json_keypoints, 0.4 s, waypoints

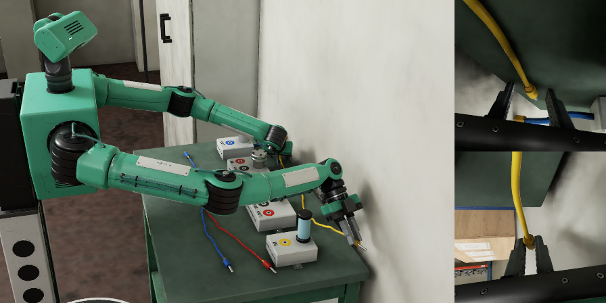R 830 -420 96, 20 -65 -73, 95 30 0, 14. L 830 242 17, 31 61 -73, -89 45 0, 48. Base. Camera 151 -1611 1103, 21 85 -48, 97 -25 0
{"right": {"points": [805.9, -342.0, 184.1, 814.0, -425.2, 96.3, 846.8, -414.8, 96.1]}, "left": {"points": [792.7, 169.0, 104.5, 799.7, 257.4, 16.9, 860.1, 227.0, 17.2]}, "base": [0.0, 0.0, 0.000]}

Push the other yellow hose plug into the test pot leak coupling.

{"right": {"points": [805.8, -341.9, 184.1, 820.6, -423.0, 96.3, 840.1, -416.8, 96.3]}, "left": {"points": [791.0, 169.5, 105.7, 797.9, 257.9, 18.0, 858.4, 227.5, 18.3]}, "base": [-0.2, 0.1, 0.000]}
